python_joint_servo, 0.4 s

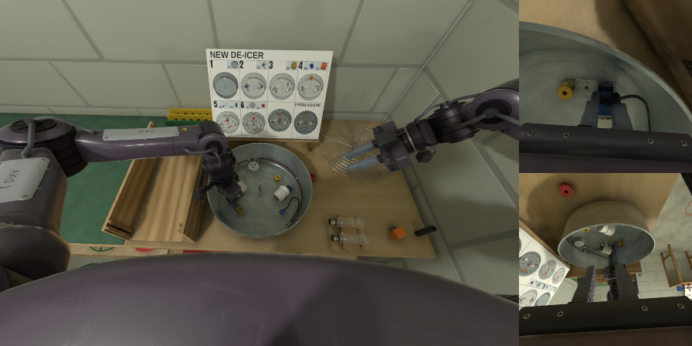R joints 91 82 -95 110 -61 37 37, 424 -239 250, 0 71 -71, -100 1 0, 28. L joints 74 35 -101 103 -73 -17 111, 403 119 48, 0 0 -100, 72 70 0, 16. Torso joints 848. Base. Camera 121 0 683, 51 2 -86, 3 -100 0
right.servo_j([1.587, 1.424, -1.661, 1.920, -1.058, 0.648, 0.647])
right.gripper.move(0.028)
left.servo_j([1.293, 0.608, -1.760, 1.792, -1.278, -0.298, 1.934])
left.gripper.move(0.016)
torso.move(0.848)
base.move(0.000, 0.000, 0.000)

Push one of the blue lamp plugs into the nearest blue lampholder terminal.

right.servo_j([1.587, 1.417, -1.661, 1.911, -1.060, 0.650, 0.647])
left.servo_j([1.270, 0.597, -1.773, 1.754, -1.246, -0.312, 1.902])
left.gripper.move(0.000)
